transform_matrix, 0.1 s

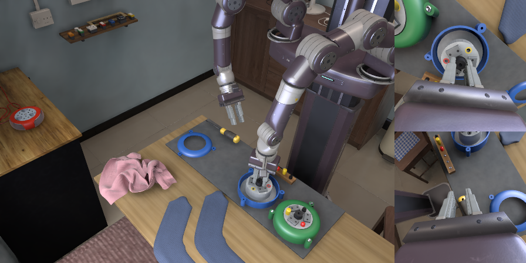R 323 -167 128, 16 59 -79, 97 -26 0, 27. L 458 73 75, 2 0 -100, 39 -92 1, 23. Base. Camera 1125 474 976, -50 -55 -67, -74 67 0
right matrix: 0.207 0.966 0.156 0.323 0.762 -0.260 0.594 -0.167 0.614 -0.004 -0.790 0.128; gripper: 0.027
left matrix: 0.921 0.389 0.016 0.458 0.389 -0.921 -0.003 0.073 0.013 0.009 -1.000 0.075; gripper: 0.023
base: 0.000 0.000 0.000

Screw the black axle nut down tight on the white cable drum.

right matrix: 0.207 0.966 0.156 0.323 0.762 -0.260 0.593 -0.167 0.613 -0.004 -0.790 0.128
left matrix: 1.000 0.020 0.012 0.458 0.020 -1.000 -0.008 0.073 0.012 0.009 -1.000 0.075; gripper: 0.033
